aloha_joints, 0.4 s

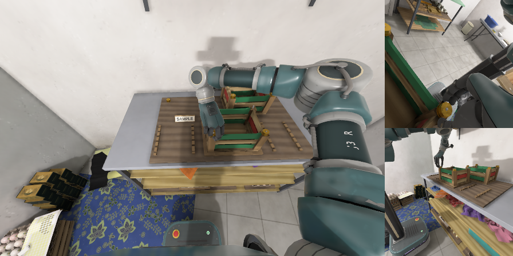R joints 101 27 -108 90 123 -107 -139, 452 -116 965, 0 0 -100, -94 -34 0, 30, tips 15 25 124, 24 69 125, 7 70 125, -10 40 66, -21 40 59. Torso joints 673. Base. Camera 131 -28 1391, 63 0 -78, -2 -100 -2
[1.759, 0.477, -1.880, 1.562, 2.147, -1.868, -2.428, 0.31, 0.015, 0.025, 0.124, 0.024, 0.069, 0.125, 0.007, 0.070, 0.125, -0.010, 0.040, 0.066, -0.021, 0.040, 0.059, 0.673, 0.000, 0.000, 0.000]

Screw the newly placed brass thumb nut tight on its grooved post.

[1.755, 0.486, -1.879, 1.562, 2.156, -1.858, -2.403, 0.18, 0.015, 0.029, 0.124, 0.024, 0.062, 0.125, 0.007, 0.062, 0.125, -0.010, 0.040, 0.066, -0.021, 0.040, 0.059, 0.673, 0.000, 0.000, 0.000]
